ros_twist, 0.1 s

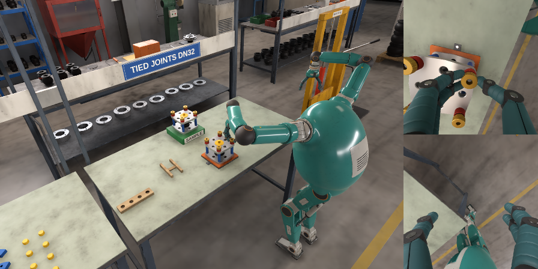R 367 -412 221, 0 0 -100, -66 -75 1, 121, tips 0 -70 145, 12 68 146, -12 68 147. L 376 373 140, 1 -1 -100, -98 -19 0, 20, tips 0 18 145, 12 -19 146, -12 -19 146. Base. Camera -565 1326 1111, 65 -50 -57, -63 -77 -5

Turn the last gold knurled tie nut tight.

right_twist: {linear: {x: 0.000, y: 0.000, z: 0.000}, angular: {x: 0.00, y: 0.00, z: 0.00}}
right_gripper: {position: 0.120}
right_thumb: {thumb_x: 0.000, thumb_y: 0.000, thumb_z: 0.000}
right_index: {index_x: 0.000, index_y: 0.000, index_z: 0.000}
right_middle: {middle_x: 0.000, middle_y: 0.000, middle_z: 0.000}
left_twist: {linear: {x: 0.010, y: -0.001, z: 0.001}, angular: {x: 0.02, y: -0.06, z: -1.88}}
left_gripper: {position: 0.005}
left_thumb: {thumb_x: 0.000, thumb_y: 0.000, thumb_z: 0.000}
left_index: {index_x: 0.000, index_y: 0.000, index_z: 0.000}
left_middle: {middle_x: 0.000, middle_y: 0.000, middle_z: 0.000}
cmd_vel: {linear: {x: 0.000, y: 0.000}, angular: {z: 0.00}}
